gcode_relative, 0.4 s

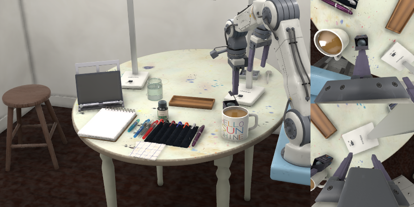R 512 -361 153, 13 -11 -99, -61 -79 1, 60. L 556 -164 125, 0 0 -100, 47 -88 0, 0. Camera 239 1453 873, 33 -84 -43, -94 -34 -5

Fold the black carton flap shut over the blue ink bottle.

T2 G91 G1 X12.3 Y6.5 Z-24.2 A0.0 B0.0 C0.0 S0.4
